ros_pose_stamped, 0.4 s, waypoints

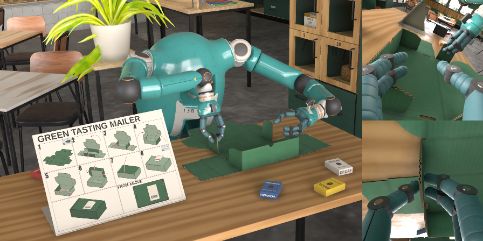R 432 -82 841, 30 1 -96, -1 100 1, 4, tips 0 -11 146, 12 10 147, -12 10 147. L 545 146 882, 0 -99 -14, -95 -5 31, 43, tips 0 30 145, 12 -29 147, -12 -30 147. Base. Camera 2121 -964 1608, -86 38 -34, 42 90 -5
right_pose: {position: {x: 0.4320, y: -0.0817, z: 0.8410}, orientation: {x: -0.002, y: 0.989, z: 0.004, w: 0.150}}
right_gripper: {position: 0.0037}
right_thumb: {thumb_x: 0.0000, thumb_y: -0.0106, thumb_z: 0.1457}
right_index: {index_x: 0.0115, index_y: 0.0102, index_z: 0.1468}
right_middle: {middle_x: -0.0115, middle_y: 0.0103, middle_z: 0.1467}
left_pose: {position: {x: 0.5449, y: 0.1464, z: 0.8822}, orientation: {x: 0.613, y: -0.441, z: 0.384, w: 0.531}}
left_gripper: {position: 0.0428}
left_thumb: {thumb_x: 0.0000, thumb_y: 0.0303, thumb_z: 0.1450}
left_index: {index_x: 0.0115, index_y: -0.0294, index_z: 0.1469}
left_middle: {middle_x: -0.0115, middle_y: -0.0297, middle_z: 0.1469}
base: {forward: 0.0000, left: 0.0000, turn_left: 0.000}

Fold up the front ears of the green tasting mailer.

right_pose: {position: {x: 0.4340, y: -0.0813, z: 0.8401}, orientation: {x: -0.002, y: 0.989, z: 0.004, w: 0.148}}
right_gripper: {position: 0.0005}
right_thumb: {thumb_x: 0.0000, thumb_y: 0.0061, thumb_z: 0.1375}
right_index: {index_x: 0.0115, index_y: -0.0028, index_z: 0.1415}
right_middle: {middle_x: -0.0115, middle_y: -0.0026, middle_z: 0.1414}
left_pose: {position: {x: 0.5485, y: 0.1485, z: 0.8672}, orientation: {x: 0.620, y: -0.430, z: 0.374, w: 0.539}}
left_gripper: {position: 0.0535}
left_thumb: {thumb_x: 0.0000, thumb_y: 0.0306, thumb_z: 0.1451}
left_index: {index_x: 0.0115, index_y: -0.0295, index_z: 0.1461}
left_middle: {middle_x: -0.0115, middle_y: -0.0509, middle_z: 0.1470}
base: {forward: 0.0000, left: 0.0001, turn_left: 0.000}
